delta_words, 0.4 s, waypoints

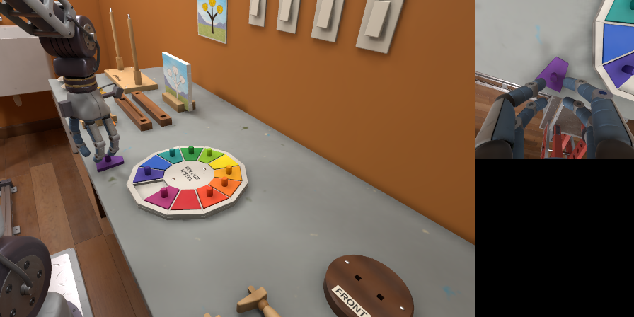R -315 352 578, 0 100 0, 83 0 -55, 25, tips 18 -20 146, 18 21 147, -18 21 147, -18 -21 147. Camera 1201, 2 53 85, 100 -4 0

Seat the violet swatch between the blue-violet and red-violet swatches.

R left 1 down 23 away 1 tipaway 0 open 1i500500500m500500499r500500499
